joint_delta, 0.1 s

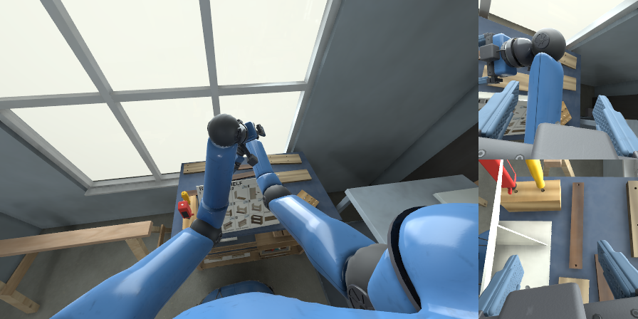R joints -3 43 58 39 -101 -89, 655 -43 1118, -7 61 -79, 99 16 3, 94. L joints -38 41 117 -1 -110 38, 546 -136 1396, 60 -45 -66, -14 -88 46, 94. Torso joints 845. Base. Head -11 47. Camera 107 -11 1771, 67 -13 -73, -19 -98 0

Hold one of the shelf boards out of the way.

R508505485503502489500 L492505482493510501500 B508479491
